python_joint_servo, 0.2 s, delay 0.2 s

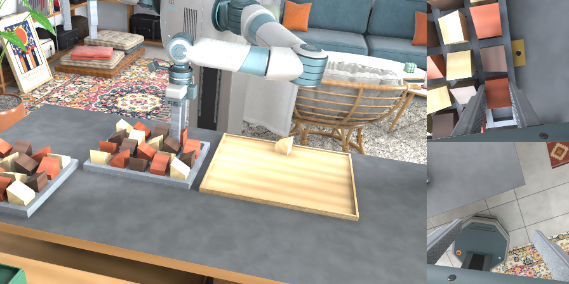R joints 108 29 -81 109 -69 102 -97, 514 -93 257, 0 0 -100, 0 -100 0, 128. L joints 79 64 -77 119 87 -95 -9, 512 355 45, 0 0 -100, -89 -45 0, 39. Torso joints 619. Base. Camera 1329 1114 620, -70 -54 -47, -64 77 7
right.servo_j([1.881, 0.498, -1.406, 1.894, -1.208, 1.772, -1.685])
right.gripper.move(0.128)
left.servo_j([1.376, 1.108, -1.346, 2.074, 1.514, -1.656, -0.150])
left.gripper.move(0.039)
torso.move(0.619)
base.move(0.000, 0.000, 0.000)

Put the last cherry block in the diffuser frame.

right.servo_j([1.881, 0.497, -1.406, 1.893, -1.208, 1.772, -1.686])
left.servo_j([1.363, 1.110, -1.350, 2.073, 1.501, -1.643, -0.154])
left.gripper.move(0.027)
base.move(0.000, 0.000, -0.001)
